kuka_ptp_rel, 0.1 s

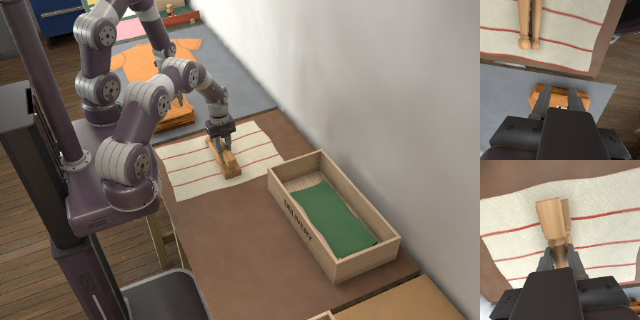R joints -44 59 25 57 -2 40 136, 416 152 874, 0 -3 -100, -100 0 0, 29. L joints 33 16 32 116 0 16 -123, 306 351 981, 0 0 -100, -100 0 0, 35. Torso joints 799. Base. Camera 55 -1057 1923, 25 71 -66, 92 -38 -6

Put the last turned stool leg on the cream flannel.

R: PTP_REL {A1 0.04, A2 0.74, A3 -0.11, A4 -0.53, A5 -0.01, A6 -0.10, A7 -0.03}
R: GRIP(0.0)
